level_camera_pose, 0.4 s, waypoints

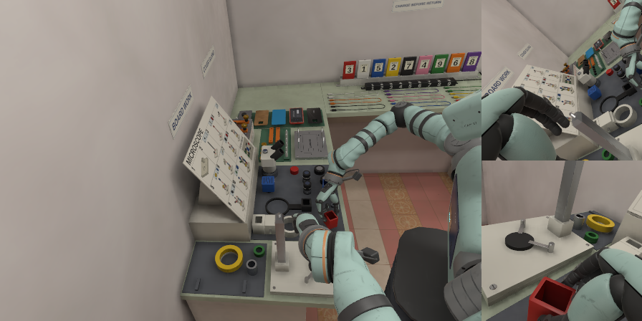R 207 818 684, 17 85 -50, -94 0 -33, 16, tips 13 19 104, 12 59 105, 5 36 59. L 74 554 405, -6 96 26, 20 27 -94, 40, tips 13 -13 104, 17 -66 106, 4 -66 105. Base. Camera 1681, -8 62 78, 99 12 0
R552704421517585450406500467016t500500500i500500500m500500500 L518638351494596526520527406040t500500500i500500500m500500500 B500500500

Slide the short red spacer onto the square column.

R545682415512585448403499477001t502519495i503481495m500500495 L519638351494596526520527406040t500500501
